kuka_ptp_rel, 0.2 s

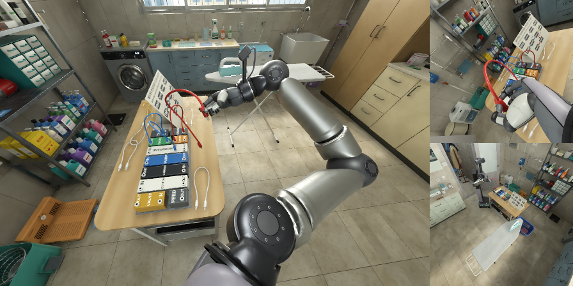R joints 97 122 116 119 -40 -71 69, 314 -308 1230, 22 94 -25, 81 -32 -48, 2, tips 13 29 90, 15 49 92, 5 38 52, -9 36 47. Torso joints 793. Base. Head -54 48. Camera 94 -69 1464, 40 -54 -74, -81 -59 0

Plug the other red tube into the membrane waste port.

PTP_REL {A1 -0.10, A2 -0.17, A3 -0.01, A4 -0.05, A5 -0.10, A6 0.10, A7 0.06}
GRIP(0.0)
SET_base({forward -30.6, left -25.1, turn_left -2.39})
